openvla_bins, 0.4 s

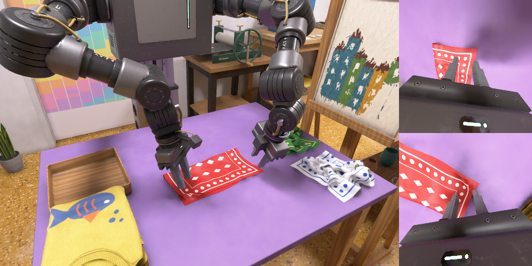R -43 131 704, 25 87 42, -35 49 -80, 33. L 185 80 785, -16 62 77, 36 76 -54, 33. Base. Camera 1335, 0 -85 -52

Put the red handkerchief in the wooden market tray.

125 105 138 126 151 144 88 122 120 113 115 161 163 90 128 128 128
